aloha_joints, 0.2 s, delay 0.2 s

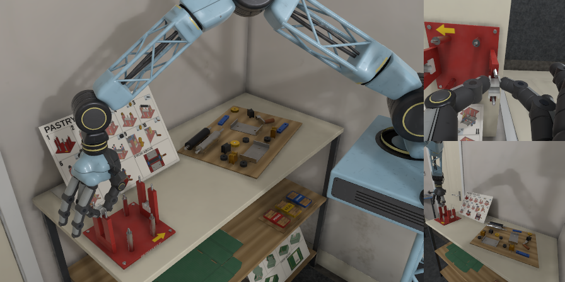R joints -22 54 31 81 -29 50 -24, 654 537 1006, 1 7 -100, 9 99 7, 12, tips 0 -18 174, 30 95 176, 0 17 177, -30 95 176. Torso joints 614. Camera -66 1014 1707, 51 -68 -52, -80 -60 -1
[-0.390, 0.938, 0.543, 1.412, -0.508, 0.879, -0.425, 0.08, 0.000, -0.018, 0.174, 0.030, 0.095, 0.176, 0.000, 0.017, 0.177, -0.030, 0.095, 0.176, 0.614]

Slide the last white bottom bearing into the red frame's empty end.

[-0.393, 0.943, 0.540, 1.411, -0.511, 0.874, -0.424, 0.00, 0.000, 0.013, 0.157, 0.030, 0.096, 0.176, 0.000, -0.032, 0.144, -0.030, 0.096, 0.176, 0.614]
